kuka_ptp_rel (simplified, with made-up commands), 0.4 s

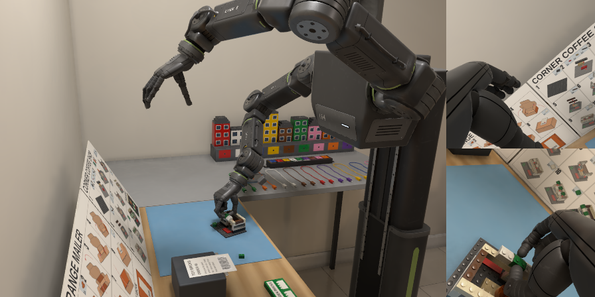R joints 31 62 -85 120 -6 -44 82, 373 -180 843, 6 11 -99, 96 26 9, 6, tips 14 25 91, 15 49 92, 6 37 54, -8 36 48, -18 35 44. L joints 124 12 -110 87 88 -69 76, 568 -22 1250, 0 0 -100, -100 0 0, 81, tips 13 10 103, 18 -89 104, 3 -90 105, -11 -90 102, -24 -88 86. Torso joints 834. Base. Camera 697 897 1412, -27 -92 -29, -96 27 1

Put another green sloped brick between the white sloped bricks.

R: PTP_REL {A1 0.48, A2 0.67, A3 0.11, A4 1.24, A5 0.89, A6 -0.56, A7 -0.53}
R: GRIP(12.8)
R: SET_thumb({thumb_x 0.1, thumb_y -4.5, thumb_z -0.1})
R: SET_index({index_x -0.4, index_y 7.3, index_z -0.5})
R: SET_middle({middle_x 0.0, middle_y -0.5, middle_z 1.5})
R: SET_ring({ring_x 0.0, ring_y -1.1, ring_z 1.1})
L: PTP_REL {A1 0.02, A2 0.03, A3 0.00, A4 0.06, A5 -0.01, A6 0.00, A7 0.03}
